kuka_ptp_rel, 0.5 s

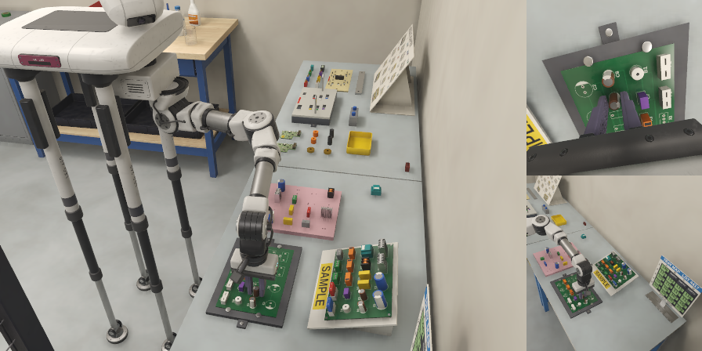R joints 15 98 103 72 78 81 5, 640 -478 16, -1 0 -100, -100 0 1, 21. Torso joints 630. Base. Camera 885 -1240 952, -22 78 -58, 97 24 -4

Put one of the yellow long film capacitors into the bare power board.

PTP_REL {A1 -1.44, A2 2.48, A3 -1.74, A4 1.47, A5 -1.60, A6 2.10, A7 -0.05}
